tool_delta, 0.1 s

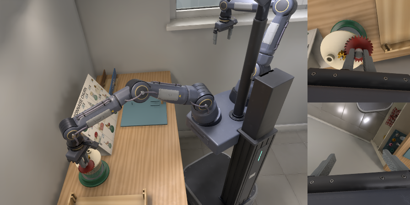R 395 664 1362, 0 100 0, -87 0 -50, 110. L -369 843 594, -1 100 0, -32 0 -95, 19. Base. Camera 1001, -4 65 76, 100 7 0

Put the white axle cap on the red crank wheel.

R500501500 L500500502500501500510 B500500500
